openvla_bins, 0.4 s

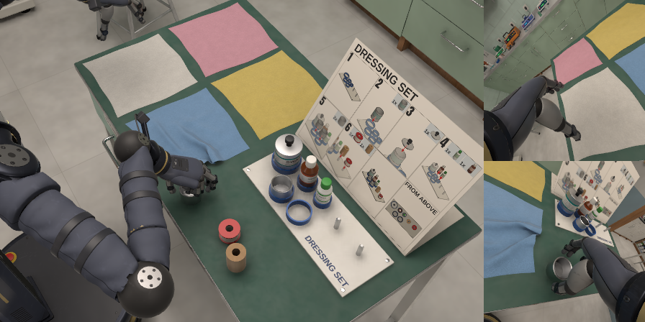R -123 62 1221, 0 58 82, 99 -11 8, 69, tips 15 5 124, 24 88 126, 6 89 125, -10 40 66, -22 39 60. L -323 -361 1382, 0 58 82, -79 50 -35, 96, tips 15 12 123, 21 -106 124, 4 -106 125, -13 -107 122, -28 -104 102. Base. Camera 1895, 0 -58 -82

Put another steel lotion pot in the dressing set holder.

128 129 130 128 128 128 159 128 136 128 128 123 128 128 121 128 128 128 128 128 128 128 128 128 128 128 128 128 255 128 128 128 128 128 128 128 128 128 128 128 128 128 128 128 128 128 128
